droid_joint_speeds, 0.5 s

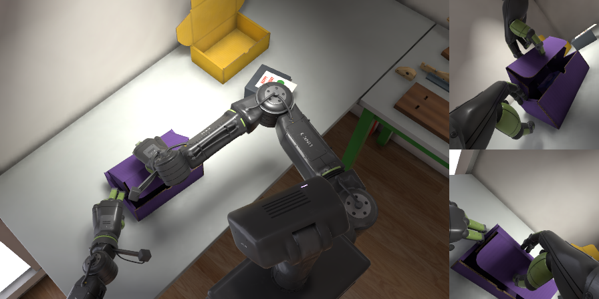R joints 96 13 -90 104 51 -96 84, 496 15 157, 15 -14 -98, 99 5 14, 54, tips 14 12 124, 24 81 125, 6 81 125, -10 40 66, -21 39 59. L joints 61 65 -83 121 1 -20 73, 490 137 69, 47 -36 -81, -64 50 -59, 45, tips 14 -18 124, 24 -80 125, 6 -76 125, -10 -40 66, -21 -39 60. Torso joints 280. Base. Camera -93 256 1234, 40 -34 -85, -64 -77 0

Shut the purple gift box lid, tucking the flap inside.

[-0.09, 0.01, -0.06, -0.05, -0.10, 0.09, 0.00, 0.56, 0.003, 0.002, 0.001, 0.000, 0.000, 0.000, 0.000, 0.000, 0.000, 0.000, 0.000, 0.000, 0.000, 0.000, 0.000, -0.01, 0.00, 0.00, 0.00, -0.01, 0.00, 0.00, 0.57, 0.000, 0.000, 0.000, 0.000, 0.006, 0.001, 0.000, 0.000, 0.000, 0.000, 0.000, 0.000, 0.000, 0.000, 0.000, 0.000, 0.000, 0.000, 0.000]
